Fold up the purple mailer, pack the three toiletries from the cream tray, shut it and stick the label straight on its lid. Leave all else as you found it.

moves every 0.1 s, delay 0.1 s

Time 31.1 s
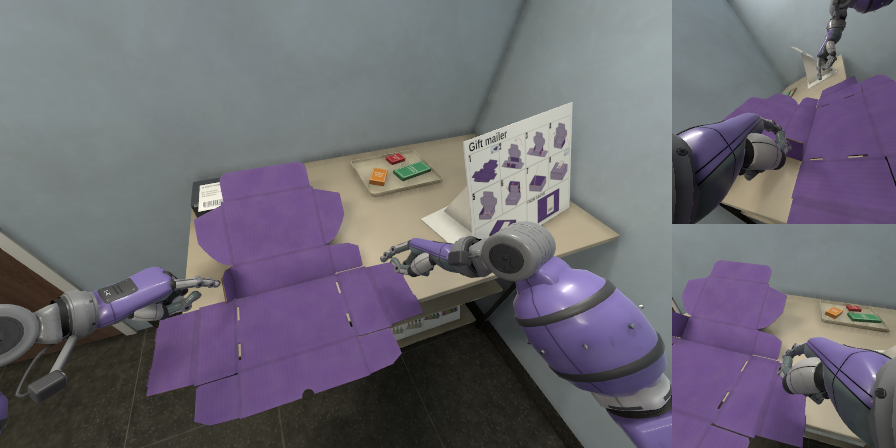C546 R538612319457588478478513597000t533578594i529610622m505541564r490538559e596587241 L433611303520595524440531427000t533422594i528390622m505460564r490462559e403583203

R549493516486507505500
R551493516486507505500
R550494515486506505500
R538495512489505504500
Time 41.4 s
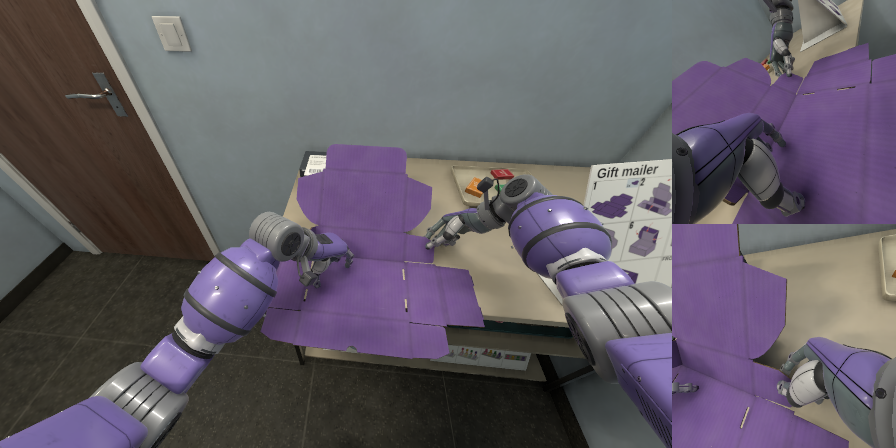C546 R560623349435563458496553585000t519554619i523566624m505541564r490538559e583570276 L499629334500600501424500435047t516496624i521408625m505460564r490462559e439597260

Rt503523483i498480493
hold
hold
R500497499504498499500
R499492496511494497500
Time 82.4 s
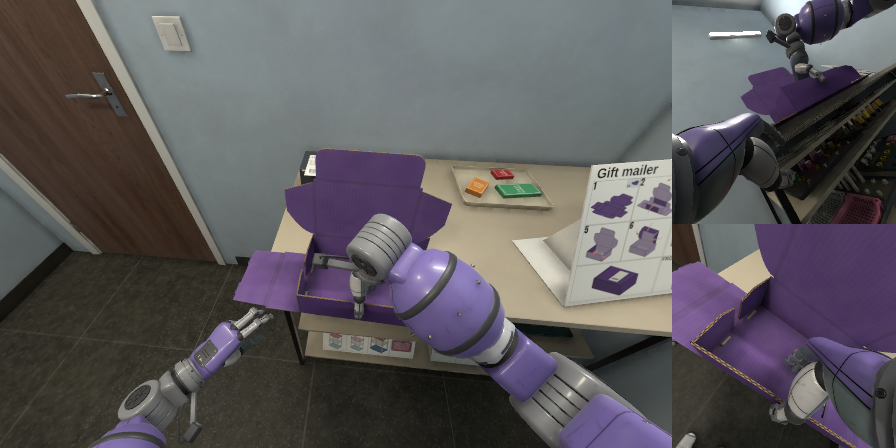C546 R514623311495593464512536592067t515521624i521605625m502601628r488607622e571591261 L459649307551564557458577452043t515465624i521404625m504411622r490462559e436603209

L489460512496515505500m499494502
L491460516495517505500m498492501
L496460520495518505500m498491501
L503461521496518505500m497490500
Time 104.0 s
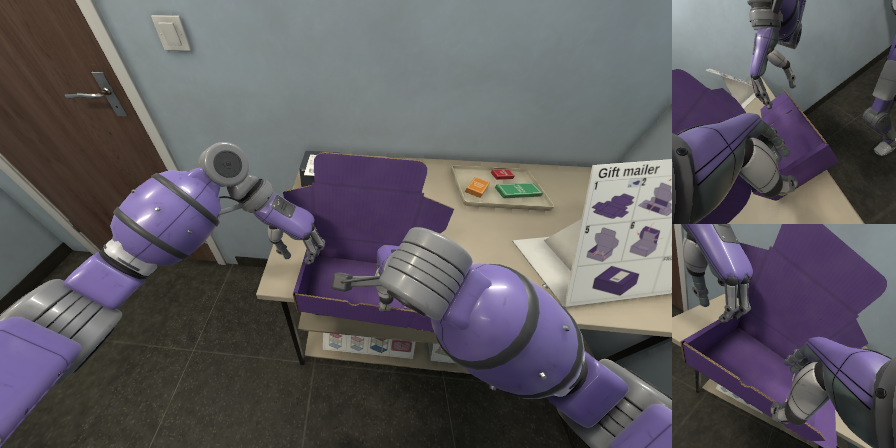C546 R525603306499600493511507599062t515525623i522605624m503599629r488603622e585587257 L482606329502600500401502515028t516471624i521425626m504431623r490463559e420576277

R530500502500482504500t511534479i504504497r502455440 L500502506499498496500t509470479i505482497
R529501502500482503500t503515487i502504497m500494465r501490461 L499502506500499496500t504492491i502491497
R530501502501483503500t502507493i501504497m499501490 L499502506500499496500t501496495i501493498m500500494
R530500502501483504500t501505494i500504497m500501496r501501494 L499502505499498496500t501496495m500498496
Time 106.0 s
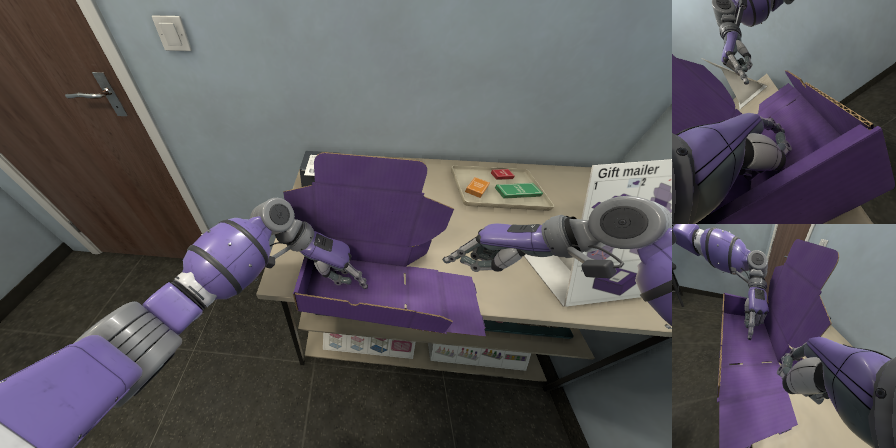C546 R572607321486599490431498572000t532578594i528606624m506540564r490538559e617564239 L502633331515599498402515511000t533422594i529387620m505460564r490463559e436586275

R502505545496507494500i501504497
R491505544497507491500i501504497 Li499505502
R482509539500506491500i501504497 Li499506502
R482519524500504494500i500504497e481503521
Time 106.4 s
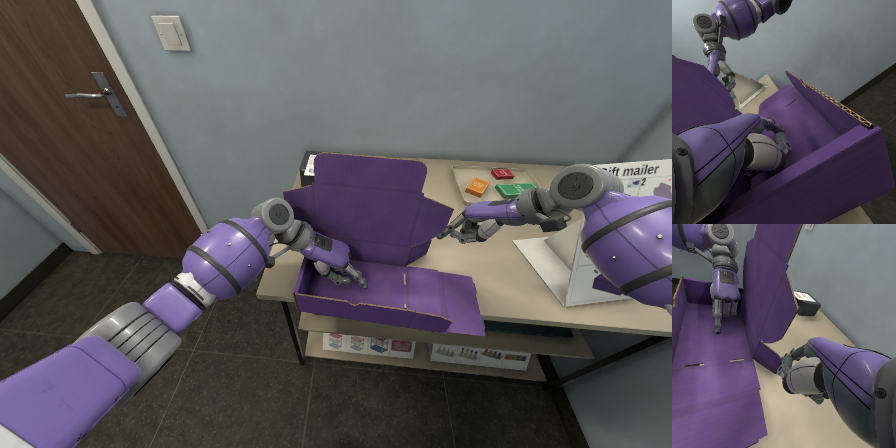C546 R572609339492599486437506578000t532578594i528606624m506540564r490538559e606566257 L502633331515599498402515511000t533422594i529388620m505460564r490463559e435586275

R487528509500502498500i500504497 Li499506503
R500525494502499502500i500504498 Li499507503
R512517484504497505500i501504498
R517510482505495508500
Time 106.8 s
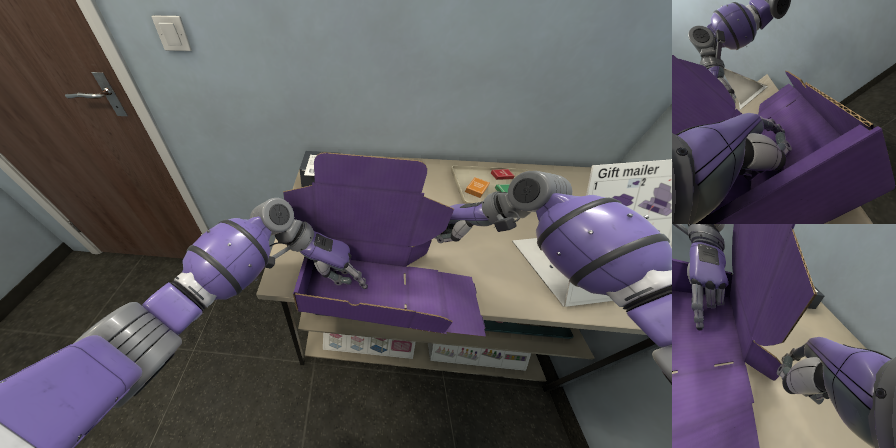C546 R568620343494599487439507579000t532578594i528606624m506540564r490538559e603570259 L503633331515599498402515511000t533422594i529388621m505460564r490463559e436586275

R514508483504493511500 Li499507503
R509505482500492511500i500503498 Li499507503
R504503478498492511500i500504498
R496502470499494507500i501504497
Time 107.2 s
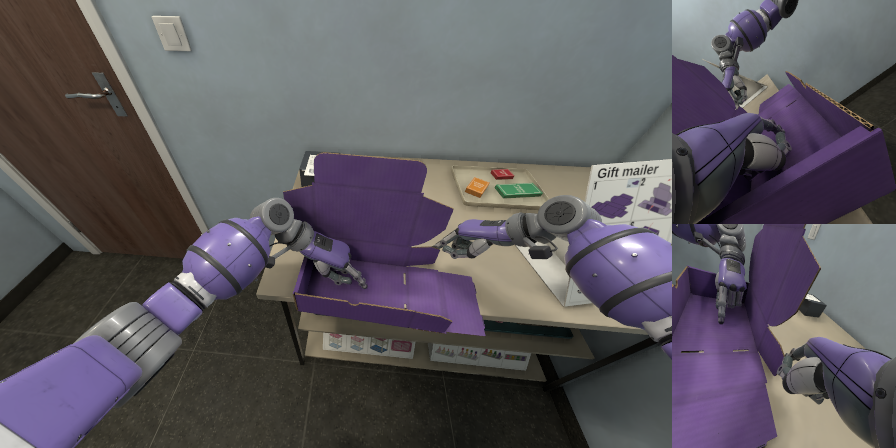C546 R573622337482598490432496573000t532578594i528606624m506540564r490538559e605572253 L503632331515599498402515511000t533422594i529389621m505460564r490463559e436586275

R487501464502498503500i501504497 Li499508502
R476500466505502500500i501505496
R466501473507505498500 Li499507502
R460501485508507497500i501504495 Li499507503
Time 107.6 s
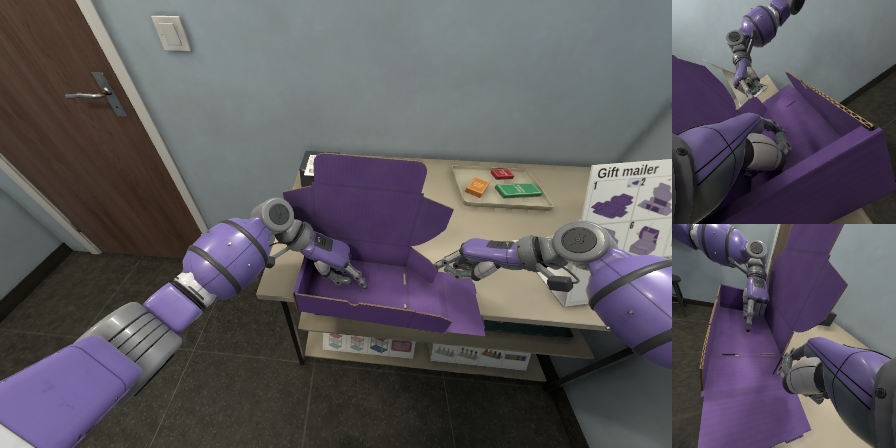C546 R567623323477597492430489570000t532578594i528608623m506540564r490538559e611573240 L503632331515599498402515511000t533422594i529390621m505460564r490463559e435586275

R459501496509508496500i502503496
R460500506510509494500i502504497 Li499508503
R465500514510510493500i502502499
R473501521510510493500
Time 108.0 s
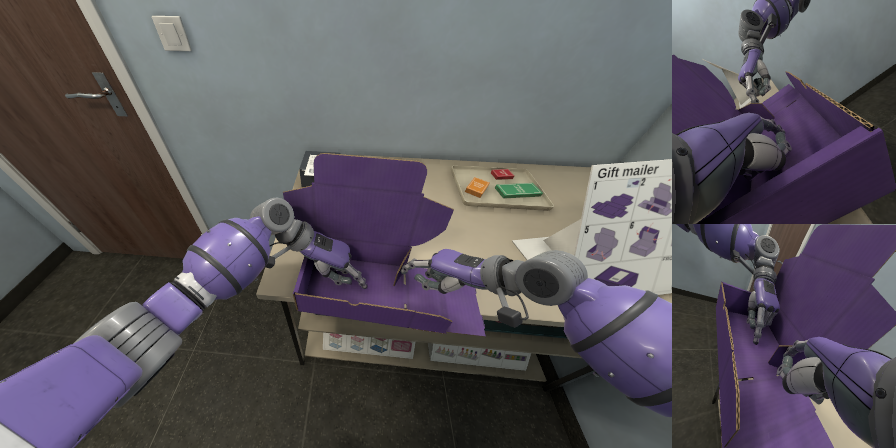C546 R550623320484598508438484577000t532578594i529611618m506540564r490538559e610576235 L503632331515599498402515511000t533422594i529389621m505460564r490463559e436586275

R481501524509509494500
R492501516506505496500i500500501
R498501507i499500501
Ri499506498 Li499509502
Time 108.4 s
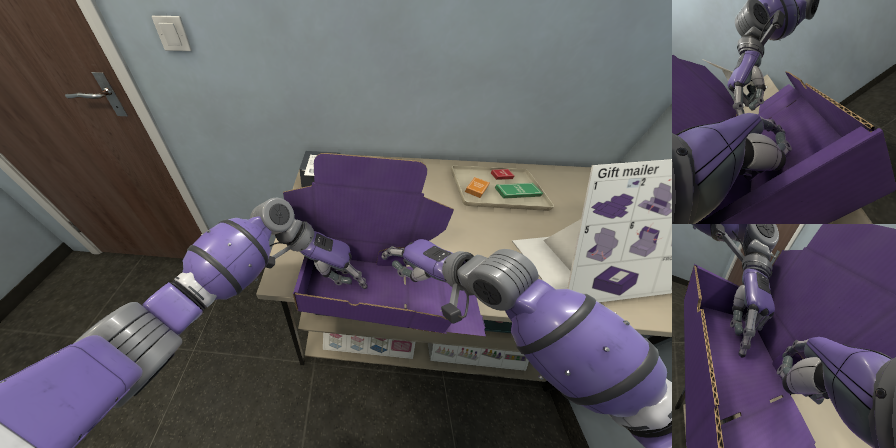C546 R542623328494598521446479581000t532578594i531610619m506540564r490538559e601585238 L503632331515599498402515511000t533422594i529389621m505460564r490463559e436586275

R502501500499500500500i498505499
R508501490496496503500i497505499
R516499480492493505500 Li499509503
R523499478490491506500i498500500 Li499510503
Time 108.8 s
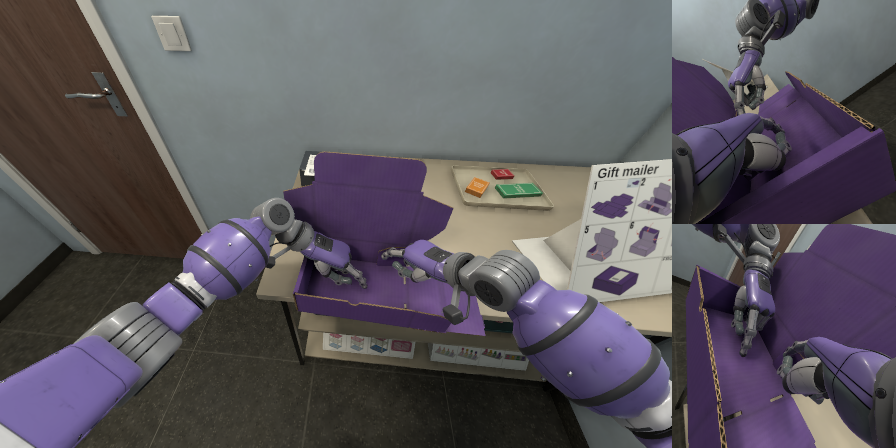C546 R543623327492598519444479580000t532578594i530613619m506540564r490538559e603584237 L503633331515599498402515511000t533422594i529389620m505460564r490463559e436586275

R528500483490491507500i499499501
R534501490490491507500i500496502 Li499510504
R537499495491491506500 Li499509504
R540495489498492502500 Li499511504
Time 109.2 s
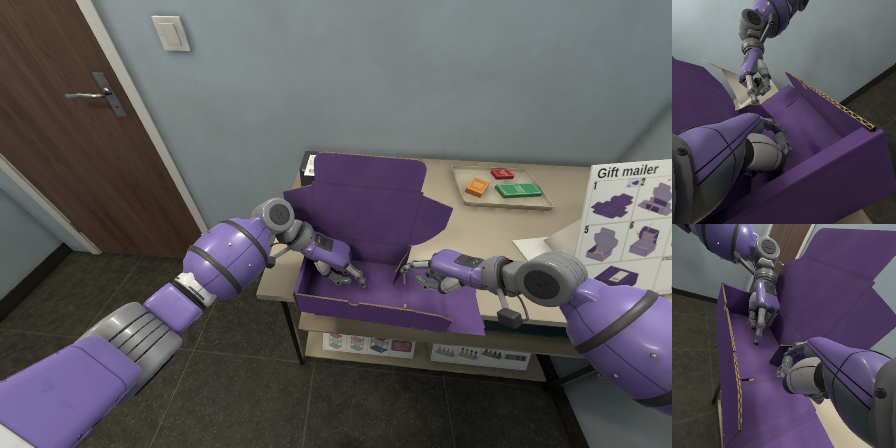C546 R554623319481598504435485575000t532578594i528612620m506540564r490538559e613573235 L503632331515599498402515511000t533422594i529390621m505460564r490463559e436586275

R541493480506493498500 Li499510503
R536496469508493495500i501500500
R529499462506493494500
R520501457504494495500
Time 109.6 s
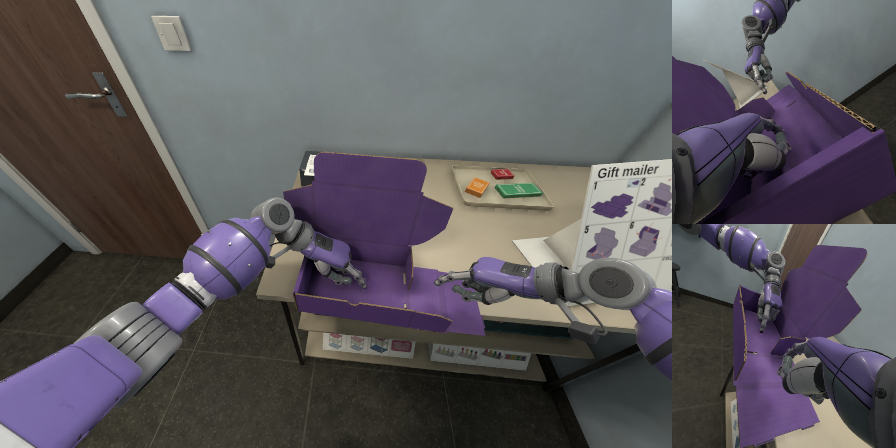C546 R571621310483598506427483566000t532578594i528610621m506540564r490538559e620562225 L503632331515599498402515511000t533422594i529390621m505460564r490463559e435586275

R511502456503495497500
R497505463502497500500
R485507474502499502500
R479509493504500506500
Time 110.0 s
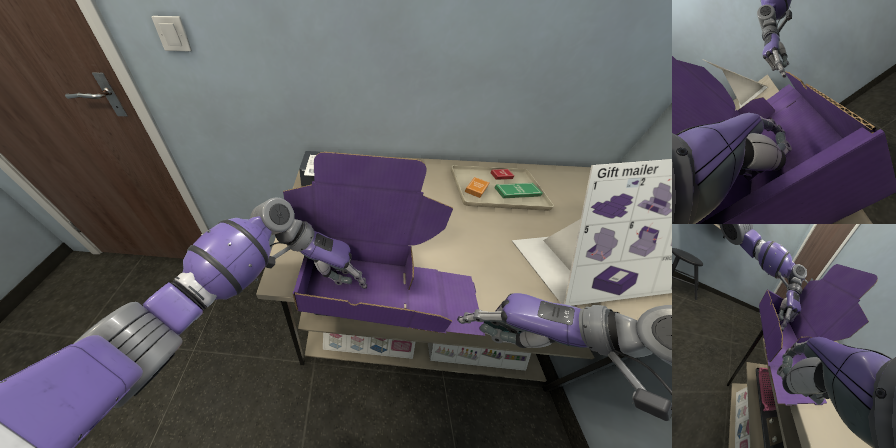C546 R576622293486599511422483560000t532578594i529610621m506540564r490538559e627544215 L503632331515599498402515511000t533422594i529390621m505460564r490463559e436586275

R478510511505499508500e491537496
R486507530501497506500e486548509
R493502542497495504500e483546525
R487500544493494502500
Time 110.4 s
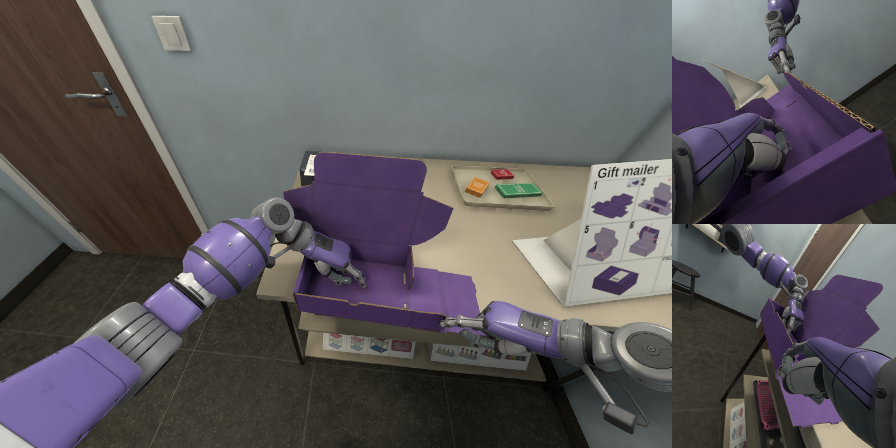C546 R567625296478596515423473557000t532578594i529609621m506540564r490538559e624555216 L503632331515599498402515510000t533422594i528390621m505460564r490463559e435586275

R477500538491493501500i499501500
R468498529489491501500
R464497519488489500500i499501500
R465497507488488499500i499502499
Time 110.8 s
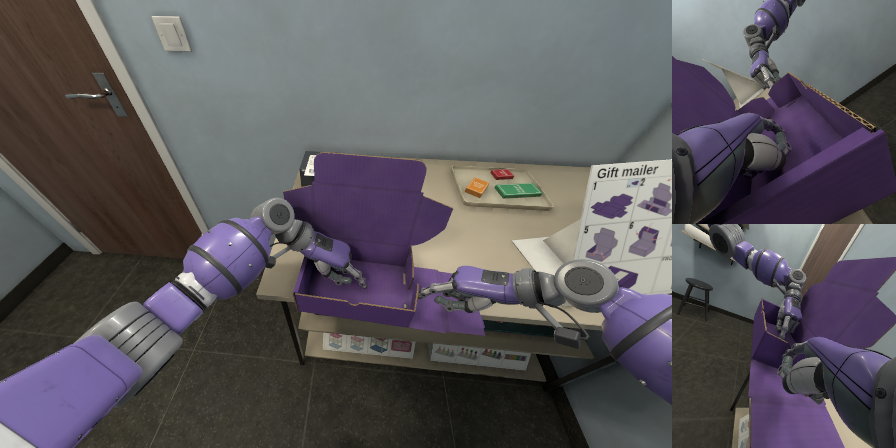C546 R558625311474597499417478551000t532578594i529608622m506540564r490538559e614571233 L503633331515599498402515511000t533422594i529390621m505460564r490463559e436586275

R469497497489488497500
R474497490490487496500i500503499
R480497488492488496500 Li499509504
R489498492495492497500
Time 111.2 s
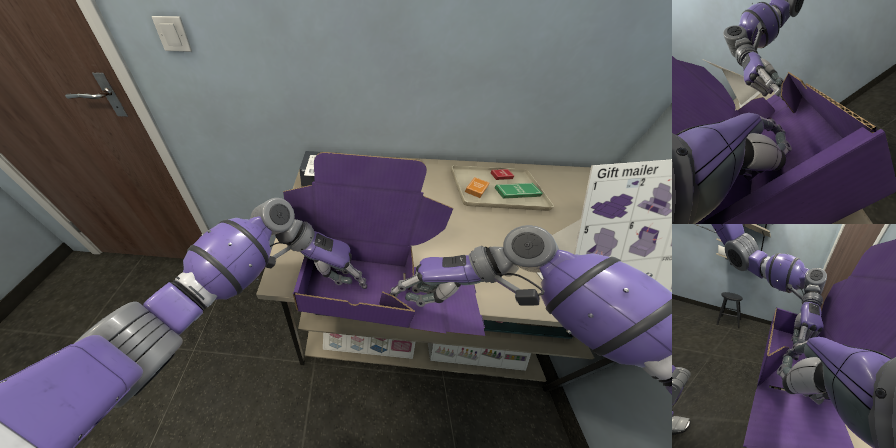C546 R544623309481595477407490536000t532578594i528610621m506540564r490538559e605574249 L503633331515599498402515511000t533422594i529390621m505460564r490463559e436586275

hold
Ri501500500 Li499508503
R501500500
Ri502499500
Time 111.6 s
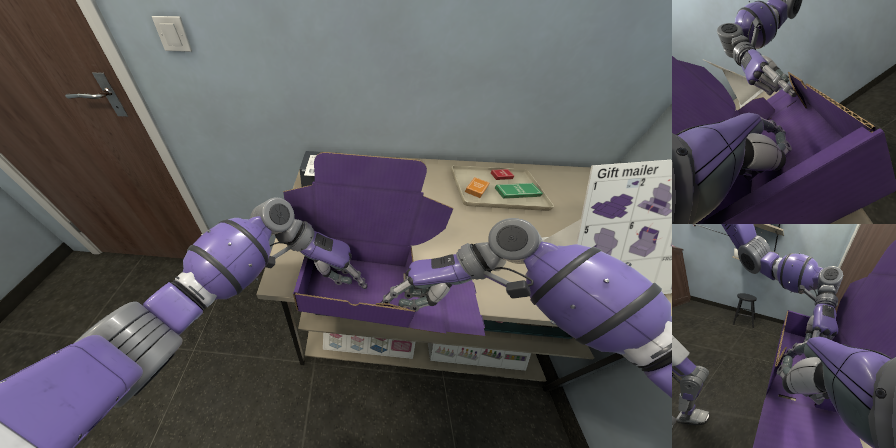C546 R542623308484595473405493531000t532578594i528611621m506540564r490538559e605574250 L503632331515599498402515511000t533422594i529390622m505460564r490463559e436586275

hold
L499507499
hold
R501501501500501501500i501499501 Li498509502
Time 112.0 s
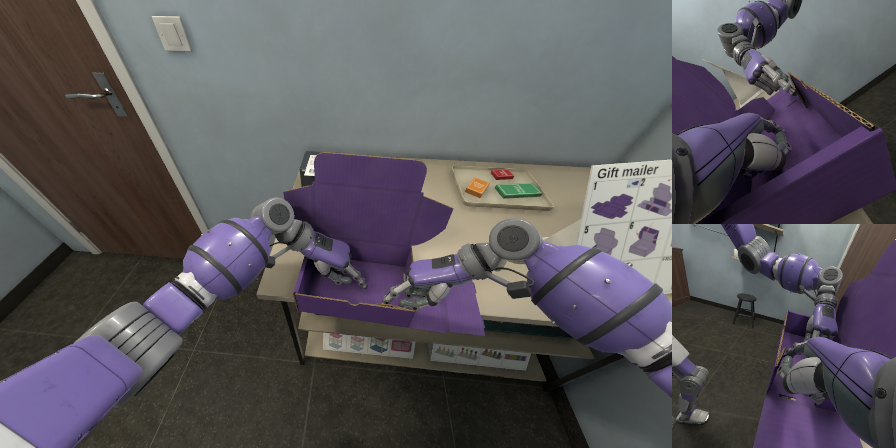C546 R542623308484595473405493531000t532578594i529611621m506540564r490538559e605574250 L503633331515599498402515511000t533422594i529390622m505460564r490463559e436586275

R507502507503505502500
R515503512507510504500 Li499508502
R523504512509513504500 Li499510502
R528504508511513503500i500501500
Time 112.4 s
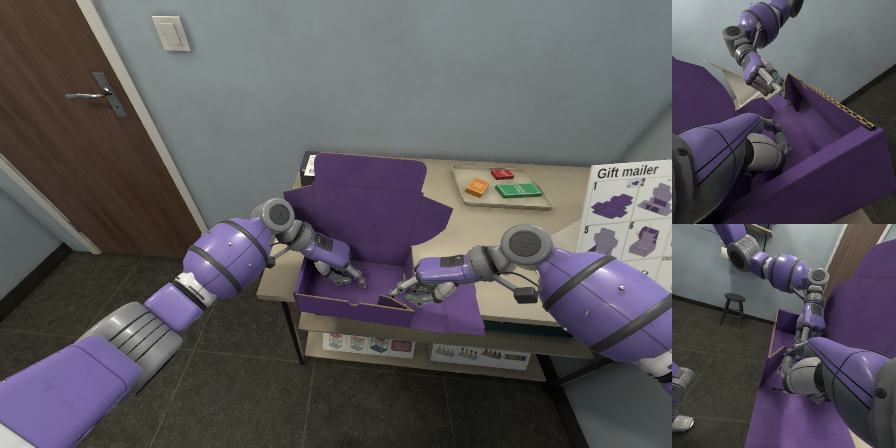C546 R546624311478596481409487540000t532578594i530610622m506540564r490538559e607574247 L503633331515599498402515511000t533422594i529390621m505460564r490463559e436586275

R531503500512512502500i499500500
R532502493512510501500
R528502488512505503500 Li499509503
R521502486513501505500e512491470
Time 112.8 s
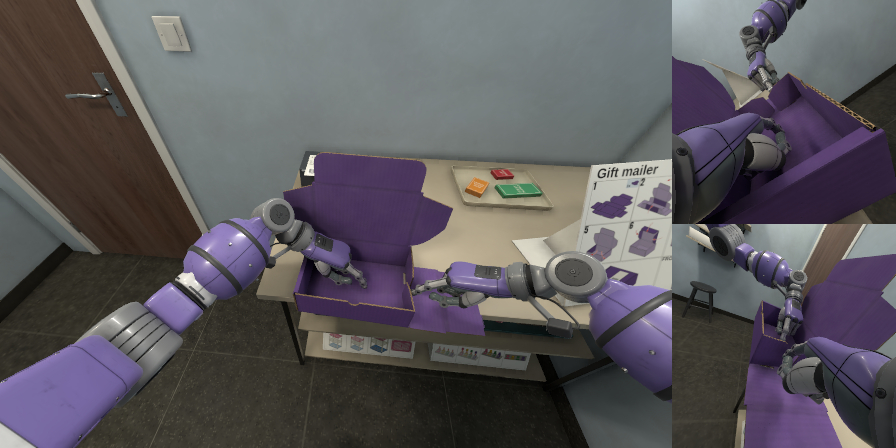C546 R560625311473596504418474551000t532578594i529610622m506540564r490538559e615571230 L503633331515599498402515511000t533422594i529390620m505460564r490463559e436586275

R517501485513500505500e509493471
R516500484512501505500e505495470 Li499509504
R514498482509505506500e504493468
R512497480506510507500 Li499512504
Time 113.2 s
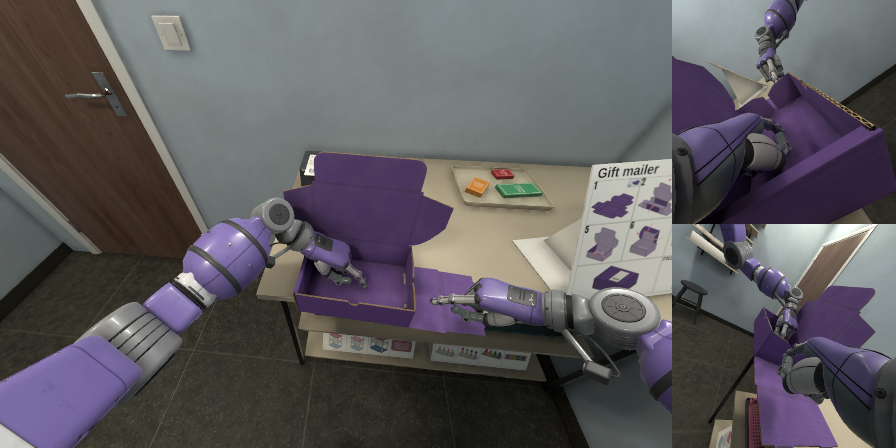C546 R567624305466592520421461547000t532578594i529610622m506540564r490538559e618568220 L503633331515599498402515511000t533422594i529390621m505460564r490463559e436587275

R511497479504512507500 Li499511504
R510497481504511506500
R506498488503507504500
hold
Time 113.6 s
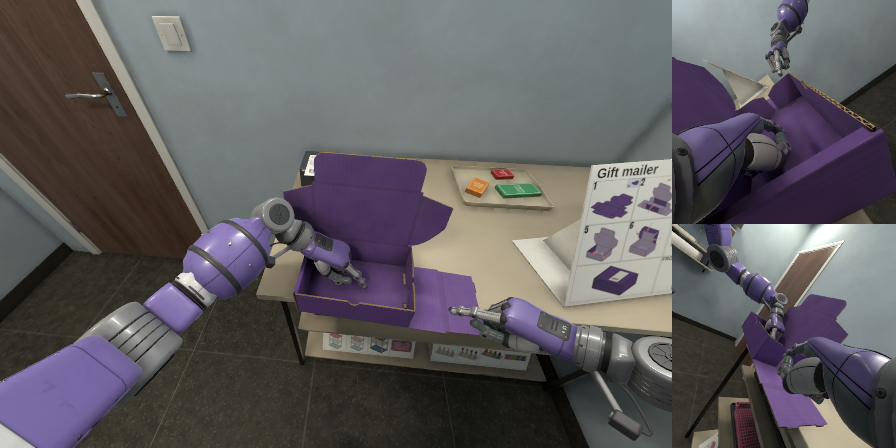C546 R571622297462587532433451555000t532578594i529610622m506540564r490538559e618565205 L503632331515599498402515511000t533422594i529390622m505460564r490463559e436586275

Li499509503
hold
Rt496499503i492493503m500498506r500498506
Rt490483517i492486504m500501509r500500508
